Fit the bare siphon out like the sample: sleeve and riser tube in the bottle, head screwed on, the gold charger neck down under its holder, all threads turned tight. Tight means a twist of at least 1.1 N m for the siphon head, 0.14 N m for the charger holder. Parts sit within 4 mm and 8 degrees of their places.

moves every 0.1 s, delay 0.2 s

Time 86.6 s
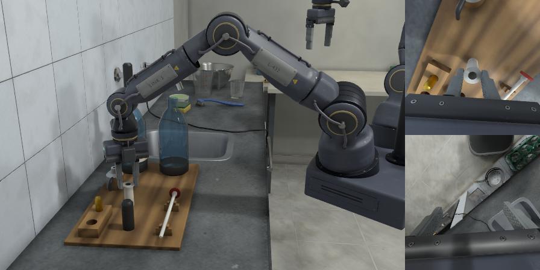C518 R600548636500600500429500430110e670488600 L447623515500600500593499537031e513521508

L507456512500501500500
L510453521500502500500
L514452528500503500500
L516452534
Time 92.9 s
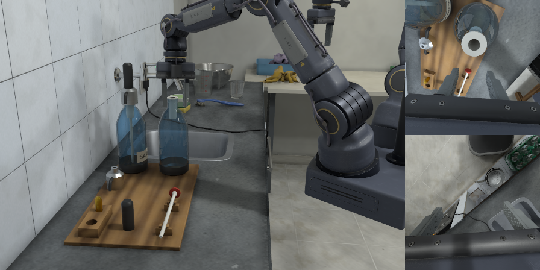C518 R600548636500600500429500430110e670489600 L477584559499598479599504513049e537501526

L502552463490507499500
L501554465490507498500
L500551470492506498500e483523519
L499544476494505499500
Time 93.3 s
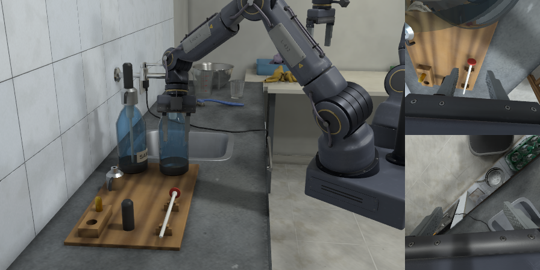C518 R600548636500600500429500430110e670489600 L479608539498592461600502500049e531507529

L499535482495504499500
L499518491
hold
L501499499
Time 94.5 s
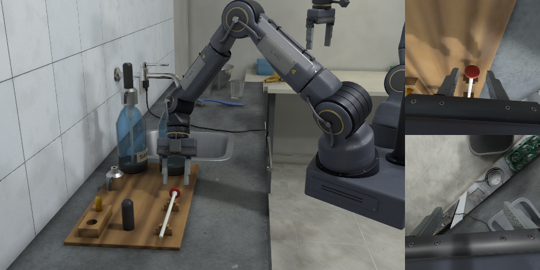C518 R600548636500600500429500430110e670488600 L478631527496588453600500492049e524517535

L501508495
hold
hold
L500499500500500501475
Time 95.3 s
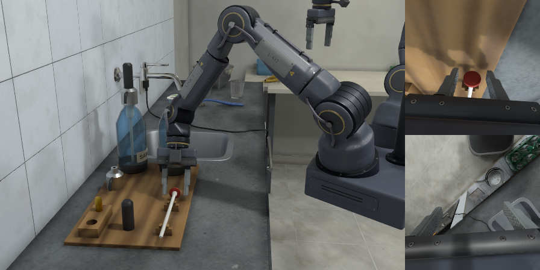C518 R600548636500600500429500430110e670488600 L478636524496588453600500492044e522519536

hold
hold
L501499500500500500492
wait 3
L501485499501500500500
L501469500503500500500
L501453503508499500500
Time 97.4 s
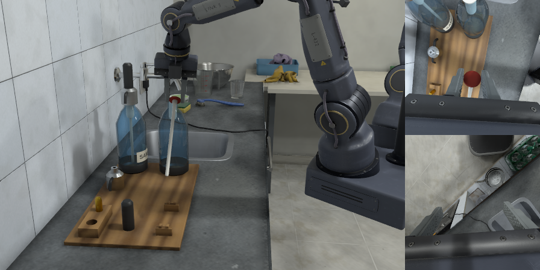C518 R600548636500600500429500430110e670488600 L479568541494596528600507499030e551490493

L498440530523499500500
L497443532522499499500
L497444536522499499500
L495448541522498499500
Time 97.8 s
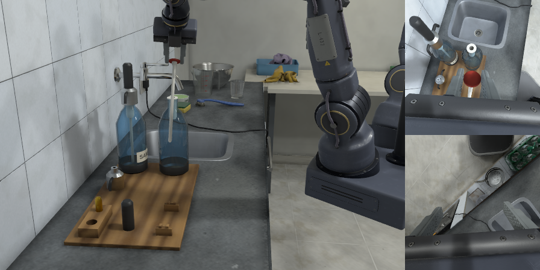C518 R600548636500600500429500430110e670488600 L478543553493581558600506504030e554490489

L494456542522498499500
L494470537520499499500
L495482530516499499500
L497493516510499499500
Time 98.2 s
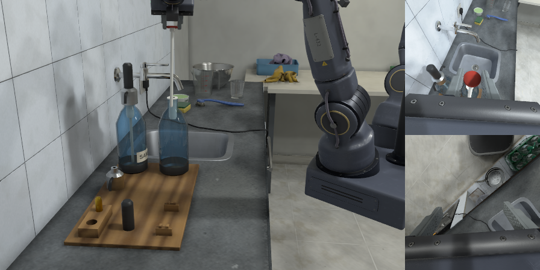C518 R600548636500600500429500430110e670488600 L476522569493560580600502507030e552490491

L500498505
hold
hold
L501502499
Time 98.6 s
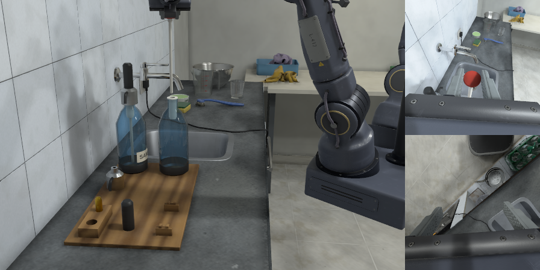C518 R600548636500600500429500430110e670488600 L474517578493547588600500508030e549491493

L502504500499500500500
L502506500
L502506500499500499500
L501508500
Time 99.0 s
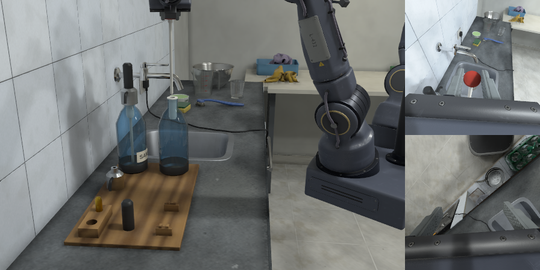C518 R600548636500600500429500430110e670488600 L474518578493547588600500508030e549491493

L501510499
L501507499
hold
hold
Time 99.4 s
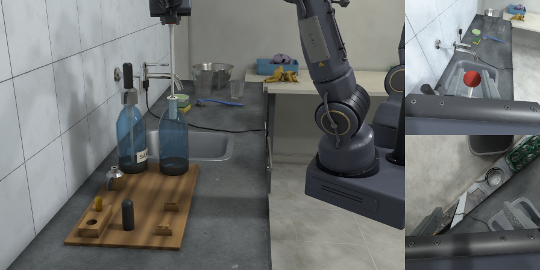C518 R600548636500600500429500430110e670488600 L474522578493548587600499508030e549491493

hold
hold
L502498500
hold
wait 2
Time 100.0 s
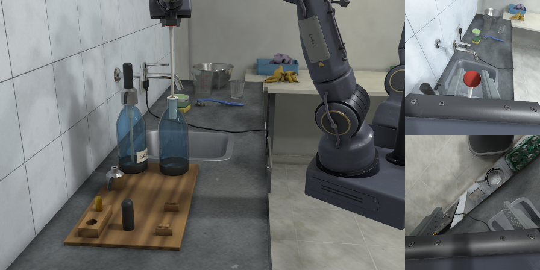C518 R600548636500600500429500430110e670488600 L474522578493548587600499508030e549491493

L501513499
L500529499501500501500
L500546500
L501555500
L502560500
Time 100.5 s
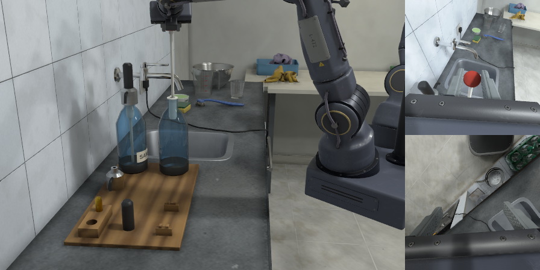C518 R600548636500600500429500430110e670488600 L474530578493547588600500508030e548492493

L501559499
L501557499
L501553499e480511510
L501542499
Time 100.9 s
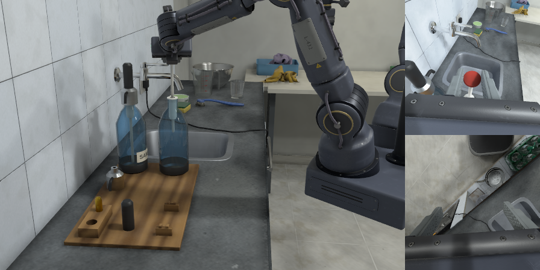C518 R600548636500600500429500430110e670488600 L474555578493547588600500508030e541495495

L501531499
L502523499
L502518499
L501510500
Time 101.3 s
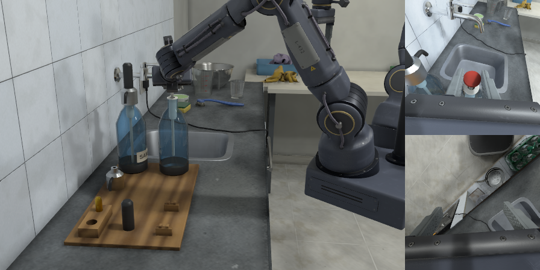C518 R600548636500600500429500430110e670488600 L474571578493547588600500508030e536498498

hold
hold
L501500500499500500513
hold
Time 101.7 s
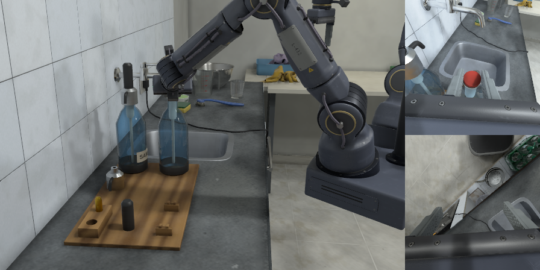C518 R600548636500600500429500430110e670488600 L474576578493547588600500508030e533500498

hold
hold
hold
hold
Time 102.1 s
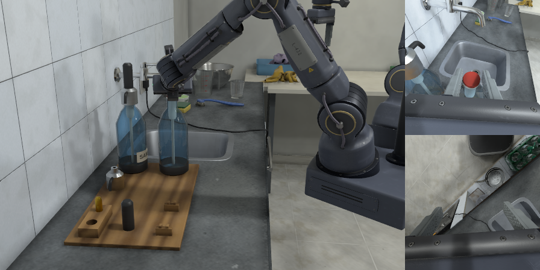C518 R600548636500600500429500430110e670489600 L474576578492547588600500508043e533500498

R499501498499501501500 L502497497500500500528
R486508492496506504500 L503492488
R470516486491512507500 L501489477499500500500
R456523479487516510500 L494495473493500498500
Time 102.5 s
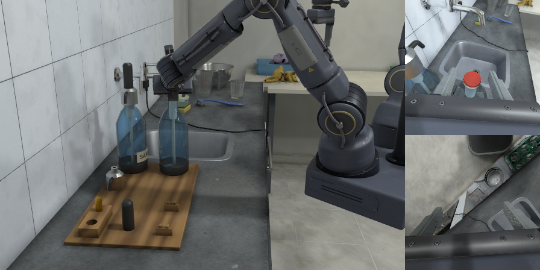C518 R599548636499600499428499431110e670489600 L474575578493548588600500508064e534500498

R449526477484519511500 L484507474486499497500
R445528475482520511500 L470522475479498496500
R445528475481520510500 L459533475474498496500
R446527475480520510500 L454540475472498496500
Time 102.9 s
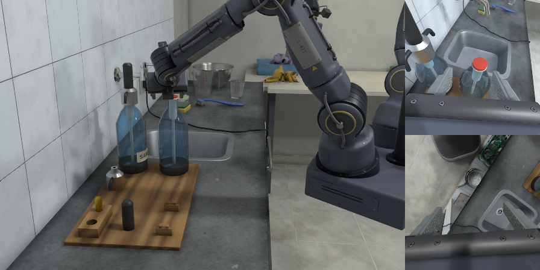C518 R577560626481596479414473456110e660490608 L468577566494563578599498510071e534499499

R447526476479519509500 L454542475472498496500
R447526476478518507500 L456543475472498497500e466539543
R445527475476518506500 L457545476471498497500
R445526476476517506500 L462546478471499498500
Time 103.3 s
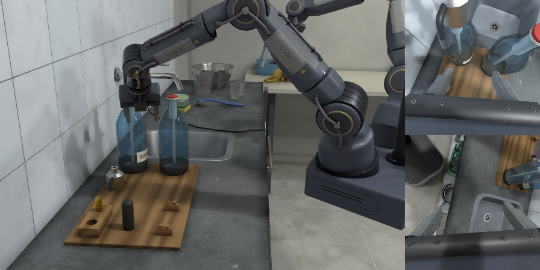C518 R558570617464585462411457487110e651493615 L451593556496586551599496513071e524507509

R446525476475516505500 L466546478472499498500
R447524476474514504500 L474539482477499498500
R448524477474513504500 L482531487482499499500
R447525477473512503500 L491518493489499500500
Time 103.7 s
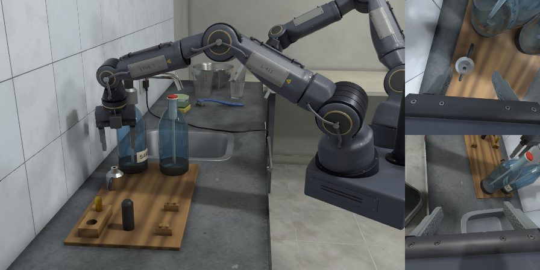C518 R532582606447564443415454527110e632508629 L433613546500600510599498516071e509536527

R447524478472511502500
R448524478472510501500
R448524478472508501500
R449523479472507501500
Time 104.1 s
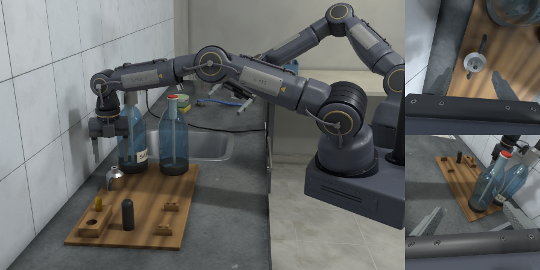C518 R509593596437538432423470556110e614531639 L431618545500600500599500517071e506544529

R451522480472505501500
R458519482476504500500
R469514487482502500500
R484506493490501501500
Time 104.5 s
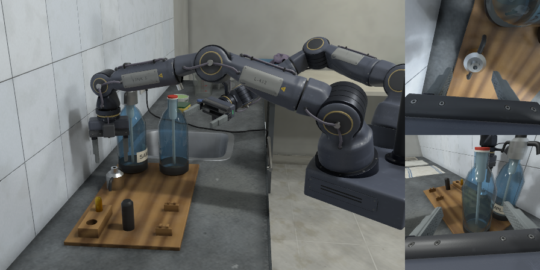C518 R491601589432513428427492568110e602553639 L431618545500600500599500517071e507544529

R495502498496501501500
hold
hold
hold
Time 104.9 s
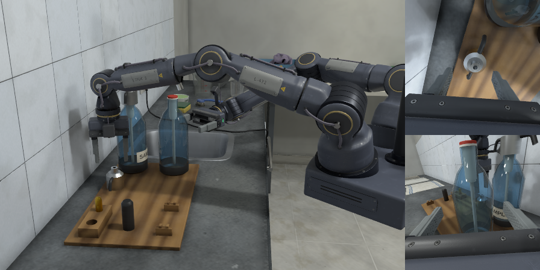C518 R484604586431504428428500569110e594566634 L431618545500600500599500517071e507544529

hold
hold
R503498500
hold
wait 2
